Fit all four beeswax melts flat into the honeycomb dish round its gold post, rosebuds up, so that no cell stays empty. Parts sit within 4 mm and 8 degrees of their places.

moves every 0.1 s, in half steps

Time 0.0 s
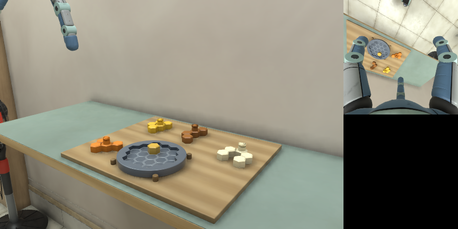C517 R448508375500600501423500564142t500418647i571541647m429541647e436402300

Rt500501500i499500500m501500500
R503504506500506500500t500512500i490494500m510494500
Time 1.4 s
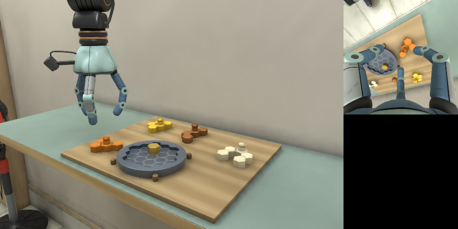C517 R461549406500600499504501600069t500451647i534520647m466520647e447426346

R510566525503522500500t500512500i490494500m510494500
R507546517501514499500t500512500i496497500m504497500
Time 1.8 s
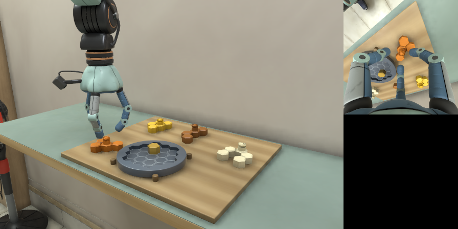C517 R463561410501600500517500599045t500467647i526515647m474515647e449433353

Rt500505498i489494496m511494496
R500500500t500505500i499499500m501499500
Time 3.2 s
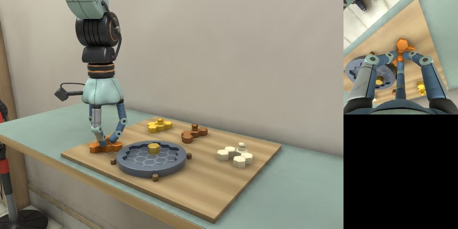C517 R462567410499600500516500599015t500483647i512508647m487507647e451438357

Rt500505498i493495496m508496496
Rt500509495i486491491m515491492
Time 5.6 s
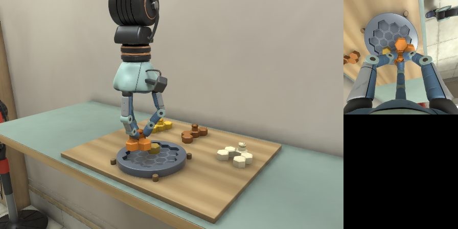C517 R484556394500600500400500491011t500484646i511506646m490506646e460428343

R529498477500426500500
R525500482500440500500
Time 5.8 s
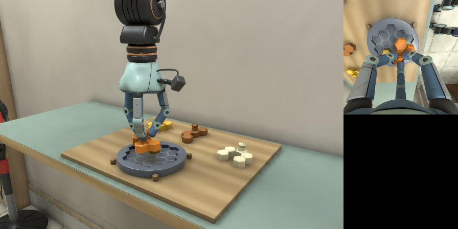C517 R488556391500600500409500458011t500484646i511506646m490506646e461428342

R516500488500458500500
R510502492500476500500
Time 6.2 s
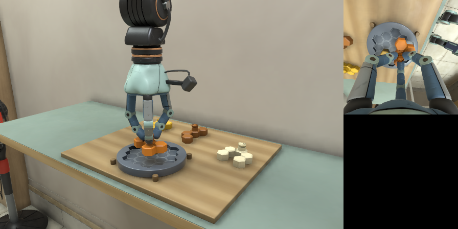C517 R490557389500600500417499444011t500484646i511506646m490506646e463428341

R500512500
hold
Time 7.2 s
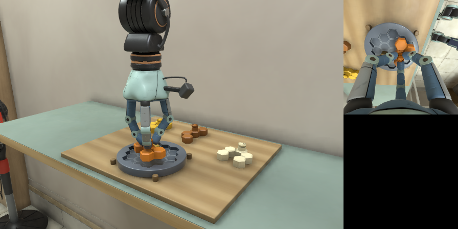C517 R490560389500600500413499451011t500484646i511506646m490506646e463429343

R500510497
R500510500
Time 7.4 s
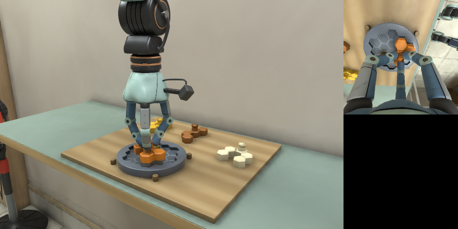C517 R490561389500600500413499451011t500484646i511506646m490506646e463430343

R500510503
R502508504
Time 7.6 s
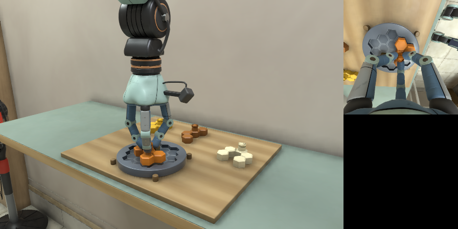C517 R490562389500600499413499451011t500484646i511506646m490506646e464430344

R500508503
R500508500
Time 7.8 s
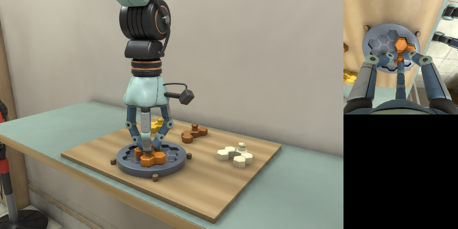C517 R490563389500600499413499451011t500484646i511506646m490506646e464431344

R500508497t501511495i483490490
R500508494500502500500t501511495
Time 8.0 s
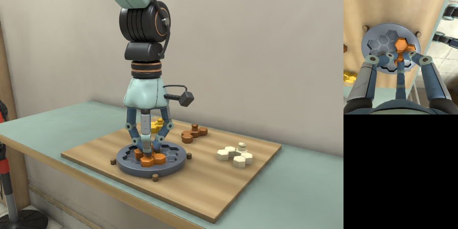C517 R490564389500600500413499451011t500484646i511506646m490506646e464432345

R500506497t501511495
Rt501512494
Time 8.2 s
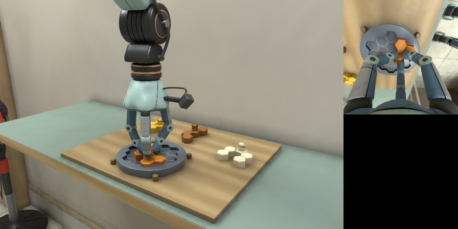C517 R490565389500600500413499451011t500484646i511506647m490506646e465432345

R500502500
hold
Rt501512494
Rt501511494i484491490m515492491
R500500500t501505498i492495496m507496496
Rt500499500i501500500m499500500
R500498500t500498500i502501500m498501500
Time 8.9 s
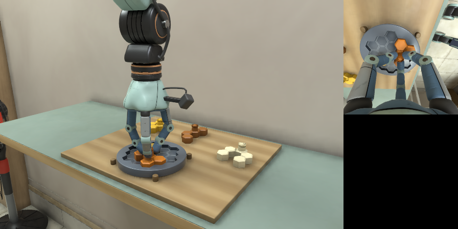C517 R490565389500600500413499451013t500483646i512506647m489506646e465432345

R500496500t500496500i503502500m496502500
R500492500t500489500i512507500m488507500
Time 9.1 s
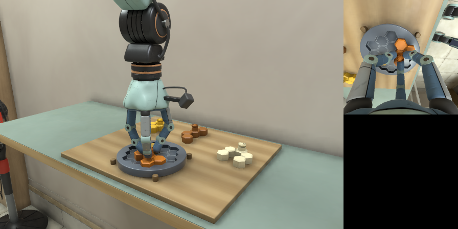C517 R490564389500600500413499451016t500481646i514507647m487507646e464432345

R500484500t500488500i512508500m488507500
R505478507500504500500t500494500i509506500
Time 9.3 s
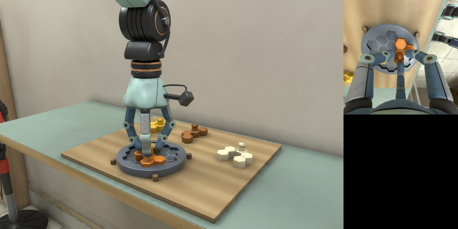C517 R490563388500600499413499451033t500473647i521511647m480511646e464431344

R512476519500512500500i503503500
R523484537500524500500
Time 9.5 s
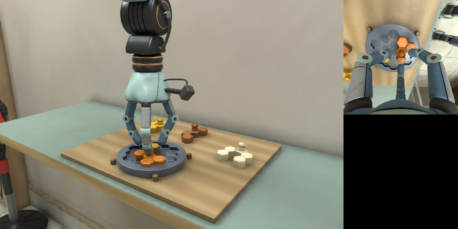C517 R491560390500600500411499455040t500472646i524514647m476514646e464430343

R536492556500538500500
R546498571500548500500
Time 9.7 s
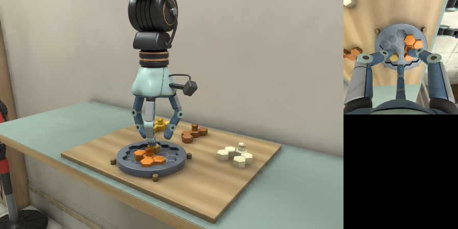C517 R494559396499600500406499467040t500472646i524514647m476514646e465433346

R555500582501554499500
R558500585501558499500
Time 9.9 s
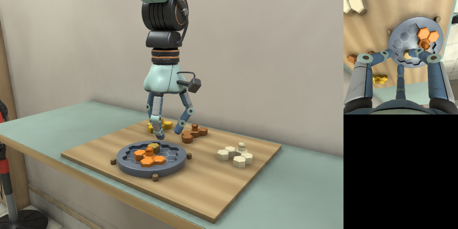C517 R499559403499600500402499482040t500472646i524514647m476514646e468439349

R557500586501558499500
R554502584501556499500
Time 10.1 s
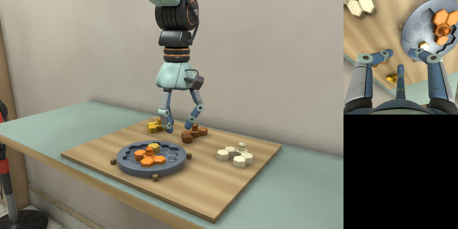C517 R506559414500600500400500509040t500472646i524514647m476514646e470446354

R554502581500554497500
R545502567500546497500
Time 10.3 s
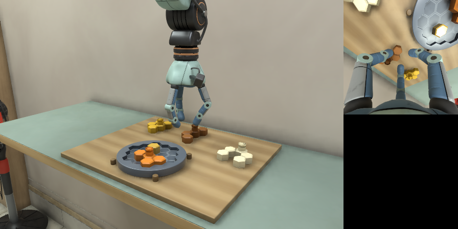C517 R512559423500600499404500529040t500472646i524514647m476514646e473455358

R536506556501538499500
R525508538503526500500
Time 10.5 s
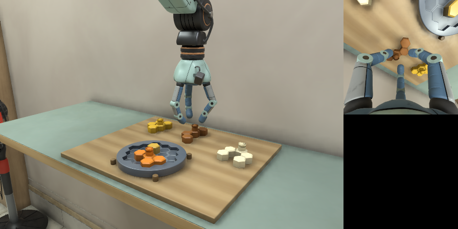C517 R516560429500600499410500543040t500472646i524514647m476514646e474463361

R515510522501514499500
R508506510501506499500
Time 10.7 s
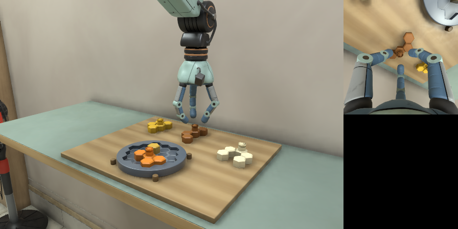C517 R518561431500600500412500548040t500472646i524514647m476514646e475468362

hold
R501500501
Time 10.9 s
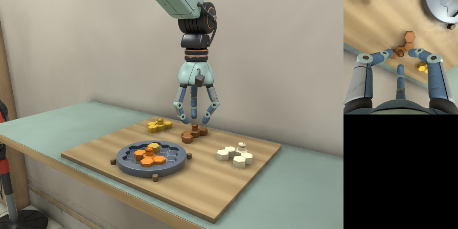C517 R518561432500600500413500549040t500472646i524514647m476514646e475469362

hold
Rt500501500i498499500
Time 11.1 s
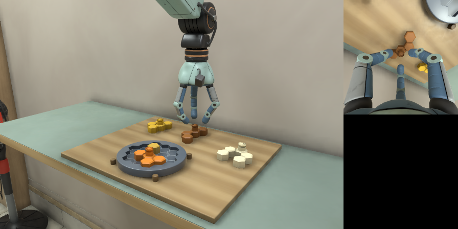C517 R518561432500600500413500549040t500472646i524514647m476514646e475469362

R500504500t500505500i495497500m504498500
R500514500501500499500
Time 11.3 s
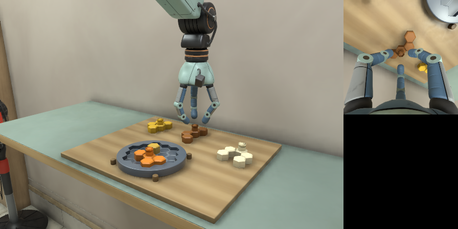C517 R518561432501600500413500549039t500473646i523514647m476514646e475469362

R503522500t500505500i495497499
R501524499t500505500i495497499m504498500
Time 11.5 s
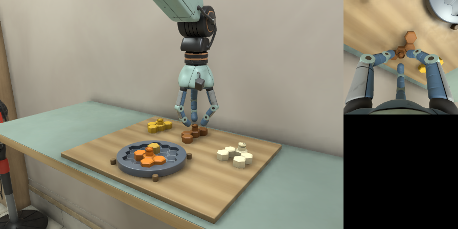C517 R518563432501600501413501549032t500476646i520512647m478512646e475470363

R500522500t500505500i495497500
R500516500t500505500m504498500
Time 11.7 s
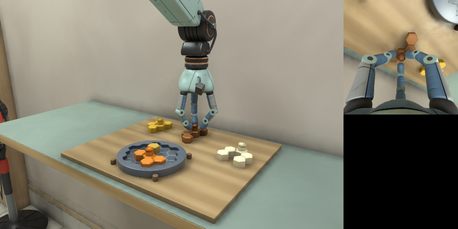C517 R519566432501600501413501549026t500479646i517510646m480512646e476471363

R500506500t500505500i496498500m504498500
R500502500t500505500i496497500m504498500
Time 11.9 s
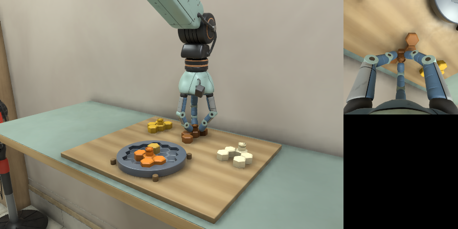C517 R519567432501600501413501549020t500483646i515509647m483510646e476472363

Rt500505500i495497500m504498500
Rt500505500m504498500
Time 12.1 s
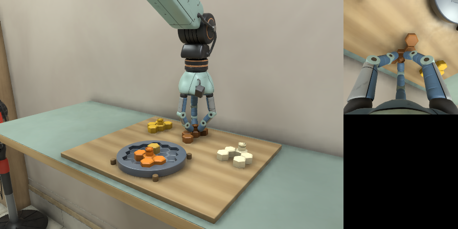C517 R519567432501600501413501549015t500486647i513507647m485509646e476472363

Rt500499500i500500499m504497500
Rt500503498i495497497m504497498
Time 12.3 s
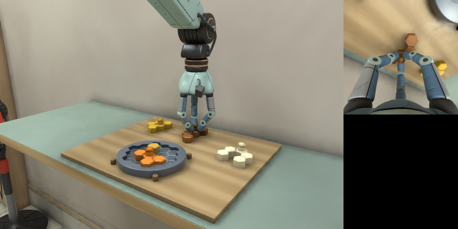C517 R519567432501600501413501549014t500486647i513507647m486509647e476472363

Rt500508495i488493493m509494494
Rt500511495i487492493m510494494
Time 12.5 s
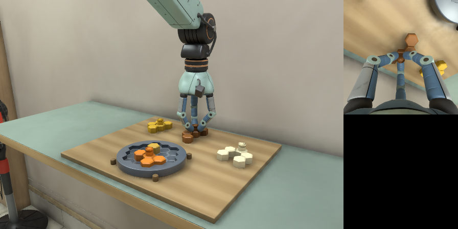C517 R519567432501600501413501549013t500486646i512507646m486508646e476472363

R500494500
R500484500
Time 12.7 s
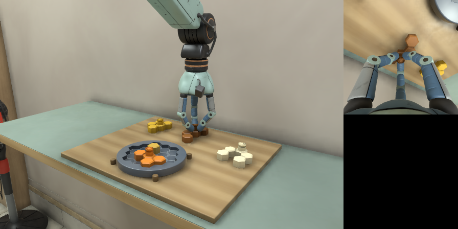C517 R519567432501600501413501549012t500487646i511507646m486508646e476472363

R500468500t500509496
R500450500
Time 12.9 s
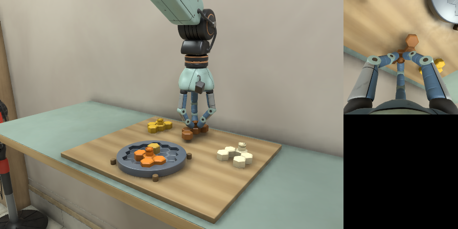C517 R519564432501600501413501549012t500487646i511507646m486508646e475470363

R494446495500496500500
R484454485500490500500
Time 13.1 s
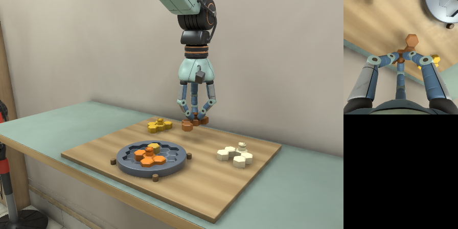C517 R518558432501600501412501548012t500487646i511507646m486508646e475465361

R469474472500478500500
R451490456499466501500
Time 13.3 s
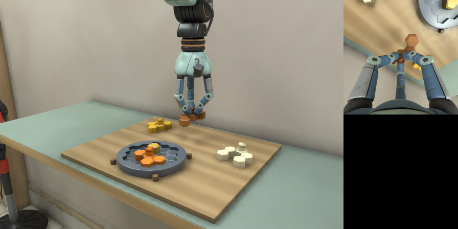C517 R515555429501600501409501541012t500487646i511507646m486508646e473458359

R436496442499458501500
R427498434500452500500t500510495i487492493m512494493
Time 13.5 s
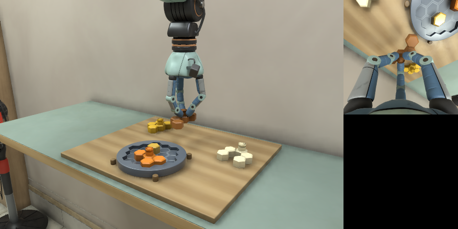C517 R508554423501600501404501527012t500487646i511507646m486508646e470450356

R424498429500448500500t500512494i486491492m514493492
R423500428499448501500t500513493i484490490m516492491
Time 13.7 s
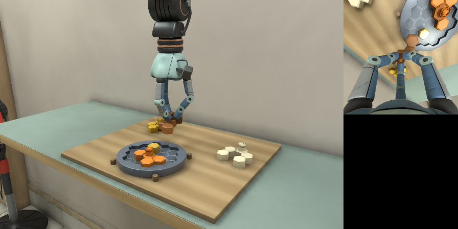C517 R502554417501600502401501512012t500487646i511506646m487508646e466441352

R426500430499450501500
R430500434499452501500
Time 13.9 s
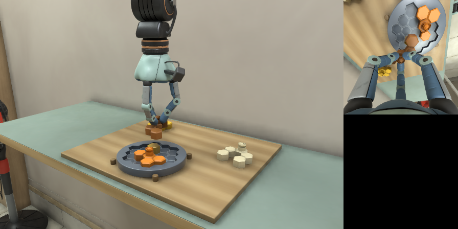C517 R492554408501600502401501488011t500487646i511506646m487508646e462434348

R440500444499458501500
R451500456499466501500t500510495i487491492m513493493
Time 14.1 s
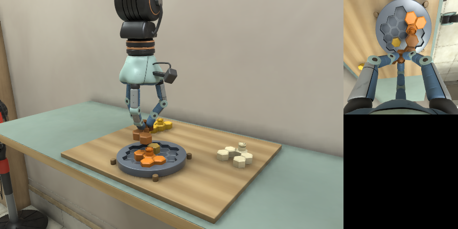C517 R485554401501600502404501472011t500487646i511506646m487508646e459429345

R467502471499478501500t500509496i488492493m511494494
R482504484499488501500i489493494m510495495
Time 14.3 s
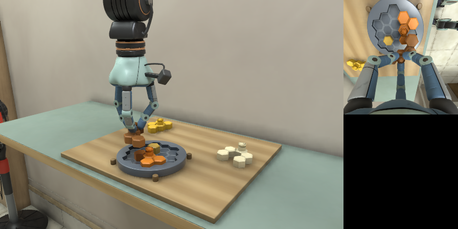C517 R481554398500600502407501463011t500487646i511506646m487508646e457427344

R491512492499494501500t500509496
R497524497
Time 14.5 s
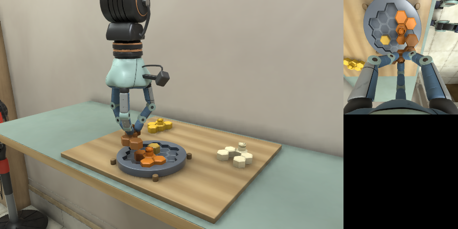C517 R480555397500600501408500461012t500487646i512506647m487508646e457427344

R500524500
hold
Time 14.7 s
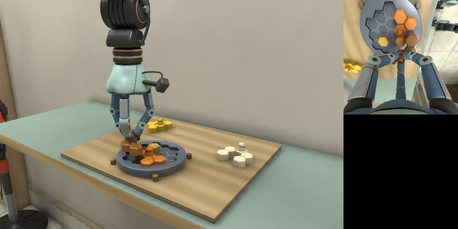C517 R480558397499600501408500461012t500487646i512506647m487508646e458429345

hold
hold
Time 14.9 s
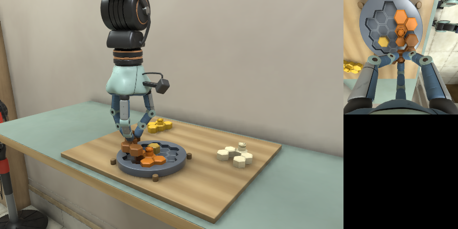C517 R480558397500600501408500461012t500487646i512506647m487508646e458429345

R500500500
R499502499498498496500
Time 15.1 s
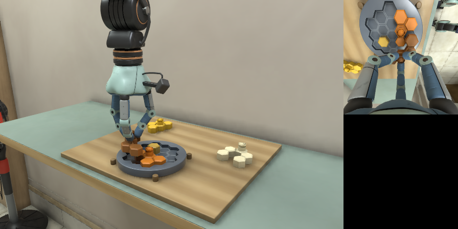C517 R480559397500600501408500461012t500487646i512506647m487508646e458429345

R497506497495494493500
R497508497494494495500
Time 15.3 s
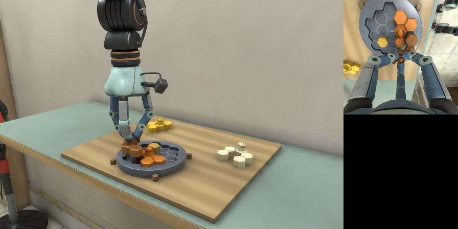C517 R480559396503600499409502458012t500487646i512506647m487508646e457429346

R500510500
R500510500
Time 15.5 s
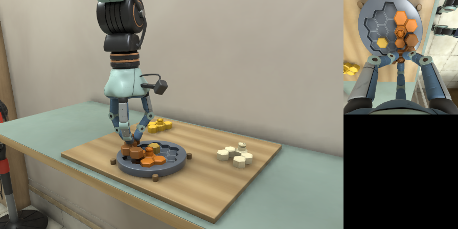C517 R480560396503600498409502458012t500487646i512506647m487508646e457430347

R500510500
R501508501
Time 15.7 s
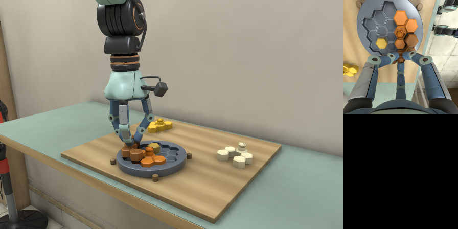C517 R480561396503600498409502458012t500487646i512506647m487508646e457431348

R504508501
R504510501
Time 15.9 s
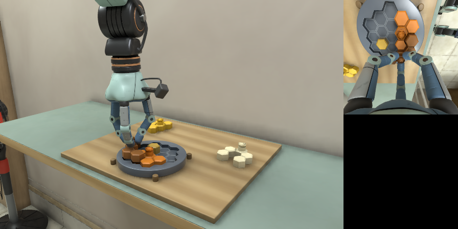C517 R480562396503600498409502458012t500487646i512506647m487508646e458431348

R501510501500498500500
R500510500
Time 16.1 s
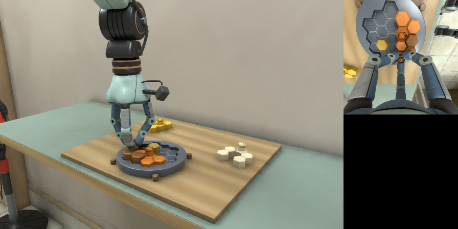C517 R480564397503600498410502457012t500487646i512506647m487508646e458432349

R499508499
R499506499
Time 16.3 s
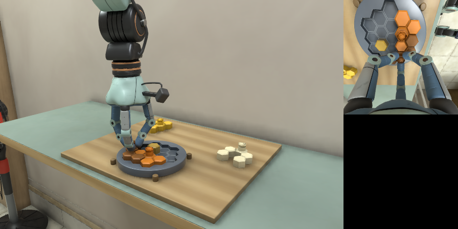C517 R480564396503600498410502457012t500487646i512506647m487508646e458433349

R499504499
R500504500
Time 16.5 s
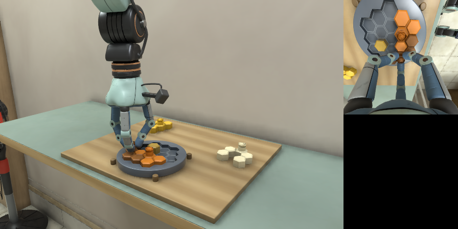C517 R480565396503600498410502457012t500487646i512506647m487508646e458433349

hold
R500500500
hold
Rm509494495
Rt500504498i495497497m505497498
